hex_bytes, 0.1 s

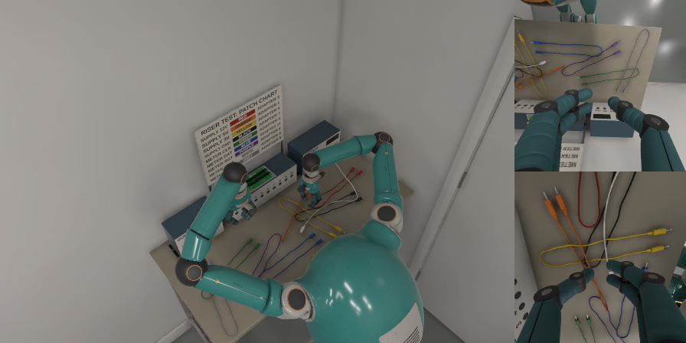R 116 1335 1041, -2 100 -1, 69 1 -72, 17, tips 0 -17 145, 12 17 146, -12 16 147. L -139 1092 791, -4 100 4, -78 -1 -62, 22, tips 0 20 145, 12 -19 147, -12 -19 147. Base. Camera 2305, -6 74 68, 100 8 0

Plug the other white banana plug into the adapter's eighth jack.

70C8378508098046D4DE5800800800800800800800800800800800800800800800D41800800800800800800800800800800800800
